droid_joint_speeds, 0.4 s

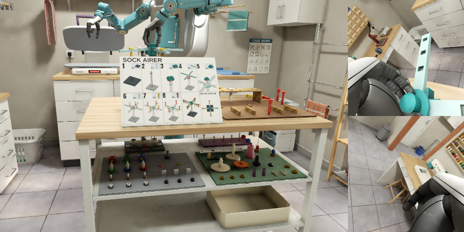R joints -15 65 31 128 62 -78 23, 376 -421 1234, 5 0 -100, 100 0 5, 27, tips 15 18 124, 15 76 125, 6 44 75. L joints 94 53 -101 104 110 -49 -35, 434 161 1194, 0 0 -100, -22 98 0, 31, tips 16 -23 124, 24 -68 124, 7 -69 125. Torso joints 528. Base. Camera 1550 1126 1208, -78 -57 -27, -59 80 2

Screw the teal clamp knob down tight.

[-0.01, -0.01, 0.00, 0.00, -0.01, 0.00, -0.01, 0.72, 0.000, 0.000, 0.000, 0.000, 0.000, 0.000, 0.000, 0.000, 0.000, -0.17, -0.57, 0.24, -0.91, 0.58, -1.23, -1.97, 0.84, 0.000, 0.000, 0.000, 0.000, 0.000, 0.000, 0.000, 0.000, 0.000, 0.004, 0.000, 0.000, 0.000]
